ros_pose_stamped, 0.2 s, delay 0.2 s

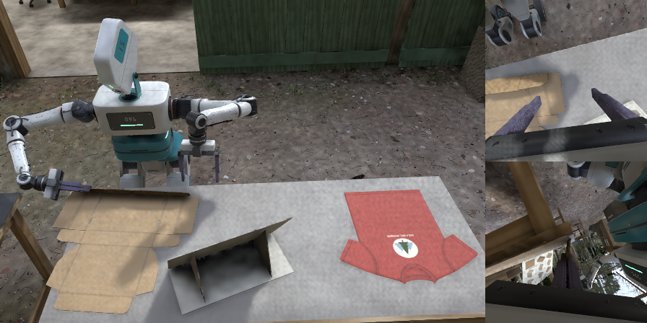R 372 -185 847, 2 98 -20, -85 12 51, 2. L 430 317 944, 21 -2 -98, 8 100 0, 128. Base. Camera 1574 483 2045, -75 1 -66, 3 100 -2
right_pose: {position: {x: 0.3719, y: -0.1854, z: 0.8472}, orientation: {x: -0.372, y: 0.681, z: 0.547, w: 0.314}}
right_gripper: {position: 0.0022}
left_pose: {position: {x: 0.4303, y: 0.3173, z: 0.9440}, orientation: {x: 0.041, y: 0.994, z: -0.006, w: 0.105}}
left_gripper: {position: 0.1280}
base: {forward: 0.0000, left: 0.0000, turn_left: 0.000}

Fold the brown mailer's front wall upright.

right_pose: {position: {x: 0.3615, y: -0.1847, z: 0.8509}, orientation: {x: -0.451, y: 0.630, z: 0.498, w: 0.388}}
right_gripper: {position: 0.0039}
left_pose: {position: {x: 0.4302, y: 0.3172, z: 0.9439}, orientation: {x: 0.042, y: 0.994, z: -0.006, w: 0.105}}
base: {forward: 0.0001, left: 0.0000, turn_left: 0.000}
